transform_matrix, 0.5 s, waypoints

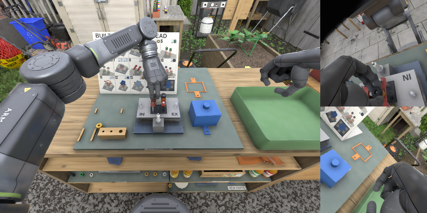R 369 -326 248, 0 -1 -100, 97 26 -1, 9, tips 17 29 107, 18 64 108, 6 44 74, -10 40 66, -21 39 59. L 462 27 146, -1 -1 -100, 94 34 -1, 14, tips 16 -31 124, 24 -60 125, 6 -59 125, -10 -43 56, -22 -42 50. Base. Head 0 45. Camera 71 -3 495, 68 0 -73, 0 -100 0
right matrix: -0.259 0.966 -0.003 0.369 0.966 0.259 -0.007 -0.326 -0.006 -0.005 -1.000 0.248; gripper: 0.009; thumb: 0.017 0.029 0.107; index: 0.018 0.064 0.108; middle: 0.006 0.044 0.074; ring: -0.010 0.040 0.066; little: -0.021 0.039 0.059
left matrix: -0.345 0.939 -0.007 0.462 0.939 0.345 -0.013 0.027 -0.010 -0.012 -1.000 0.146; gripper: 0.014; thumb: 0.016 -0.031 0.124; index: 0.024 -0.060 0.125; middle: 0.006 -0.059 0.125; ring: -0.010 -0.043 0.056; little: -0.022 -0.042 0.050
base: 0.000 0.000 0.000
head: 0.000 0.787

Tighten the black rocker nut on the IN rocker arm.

right matrix: -0.259 0.966 -0.003 0.369 0.966 0.259 -0.007 -0.327 -0.006 -0.005 -1.000 0.248; middle: 0.006 0.043 0.073
left matrix: -0.537 0.844 -0.002 0.462 0.844 0.537 -0.003 0.027 -0.002 -0.004 -1.000 0.146; gripper: 0.016; thumb: 0.016 -0.029 0.124; index: 0.024 -0.061 0.126; middle: 0.006 -0.061 0.125; little: -0.021 -0.042 0.051
